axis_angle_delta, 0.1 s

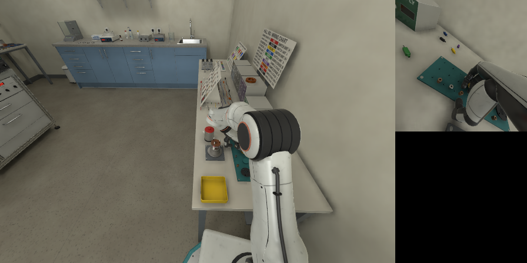R 649 79 4, 2 -4 -100, 20 -98 4, 19, tips 25 37 154, 24 93 156, 8 61 104, -14 57 92, -31 56 83. Camera 23 176 682, 72 17 -68, 23 -97 0

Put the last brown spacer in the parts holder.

position: 0.0 0.1 0.2; gripper: 1.9; thumb: 0.0 -0.1 0.0; index: 0.0 0.0 0.0; middle: 0.0 0.0 0.2; ring: 0.0 0.0 0.0; little: 0.1 0.0 0.2
